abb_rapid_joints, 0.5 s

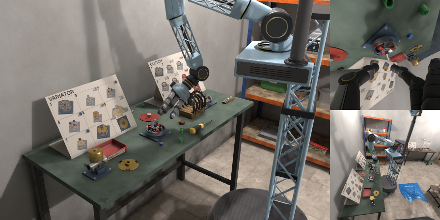R joints -12 65 -10 137 -42 -73 -74, 536 173 116, 47 61 -63, -55 77 33, 30, tips 0 -28 176, 30 120 161, 0 26 178, -30 123 159. Torso joints 739. Camera -128 1570 832, 38 -82 -42, -91 -42 0
MoveAbsJ [-12.4,65.2,-10.4,136.6,-41.8,-72.7,-73.8], vmax, fine, tool0;
g_MoveTo 30.3;
Set_thumb [0.0,-27.9,175.5];
Set_index [30.3,120.1,161.1];
Set_middle [0.0,25.7,177.8];
Set_ring [-30.3,122.8,158.8];
Set_torso [738.9];

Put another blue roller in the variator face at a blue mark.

MoveAbsJ [-27.6,66.1,1.9,141.9,0.5,-74.5,-81.1], vmax, fine, tool0;
g_MoveTo 30.7;
Set_thumb [0.0,-28.3,175.6];
Set_index [30.3,122.7,158.4];
Set_middle [0.0,25.2,177.9];
Set_ring [-30.3,125.4,156.2];
